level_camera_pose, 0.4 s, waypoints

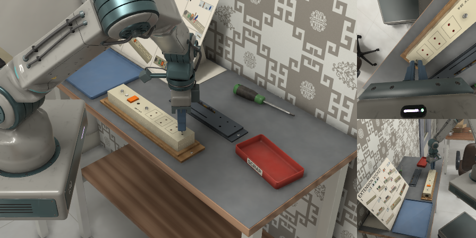R -3 870 1132, 1 100 -1, 0 1 100, 8. Base. Camera 951, -1 60 80, 100 1 0
R499717533501600499500501600008 B500500500

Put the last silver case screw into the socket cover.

R499718533500600505500495600000
